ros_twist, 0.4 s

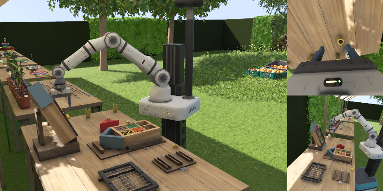R 552 -406 122, -1 1 -100, 80 -60 -2, 74. Base. Camera 1599 877 594, -81 -53 -25, -54 84 -2

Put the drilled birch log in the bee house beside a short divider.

twist: {linear: {x: 0.022, y: -0.195, z: -0.012}, angular: {x: 0.00, y: -0.01, z: -0.05}}
gripper: {position: 0.074}
cmd_vel: {linear: {x: 0.000, y: 0.000}, angular: {z: 0.000}}
